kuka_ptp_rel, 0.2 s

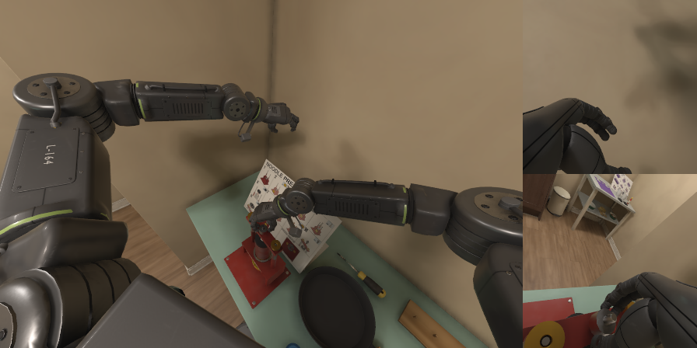R joints 89 7 -110 95 99 -35 -21, 382 143 288, 1 -2 -100, -21 98 -2, 27, tips 12 20 105, 21 59 105, 5 59 105, -8 36 47, -18 35 43. L joints 119 54 -121 102 97 -18 -30, 621 179 508, 62 -2 -79, -33 90 -28, 41, tips 12 -13 105, 20 -66 106, 5 -66 105, -8 -34 55, -18 -33 50. Torso joints 927. Base. Camera 129 37 800, 65 29 -70, 41 -91 0

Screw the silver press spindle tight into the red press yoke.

R: PTP_REL {A1 -3.73, A2 -3.60, A3 4.89, A4 -8.73, A5 7.62, A6 -14.02, A7 -23.01}
R: GRIP(26.2)
L: PTP_REL {A1 -0.03, A2 0.13, A3 0.04, A4 0.03, A5 0.14, A6 -0.01, A7 -0.22}
L: GRIP(40.5)
